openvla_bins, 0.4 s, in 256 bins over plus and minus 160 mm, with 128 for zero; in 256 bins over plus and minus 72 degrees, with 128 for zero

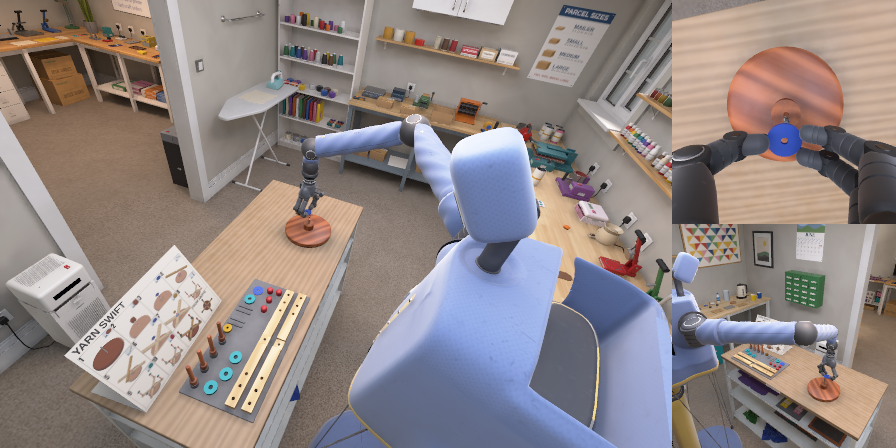R -145 -60 1535, -12 76 64, -54 49 -68, 32, tips 0 -28 158, 15 27 160, -15 26 160. Base. Camera 1093, 13 -75 -65

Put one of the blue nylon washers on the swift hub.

137 137 126 127 129 127 48 128 128 128 128 128 128 128 128 128 128 128 128
